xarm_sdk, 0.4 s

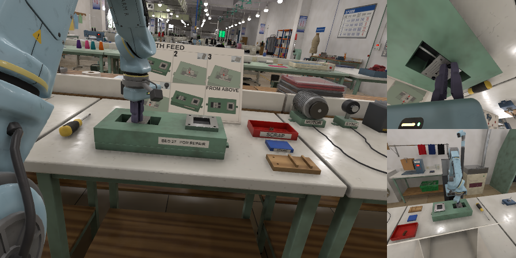R 561 -18 77, 1 1 -100, -84 54 0, 7. Base. Camera -56 -173 298, 93 -1 -36, 3 -100 8
arm.set_servo_cartesian([560.5, -17.7, 77.0, -179.9, 0.6, -122.5])
arm.set_gripper_position(87)
base.move(0.0, 0.0, 0.0)

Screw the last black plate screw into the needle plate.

arm.set_servo_cartesian([563.9, -14.8, 76.9, -180.2, 0.1, -177.1])
arm.set_gripper_position(4)
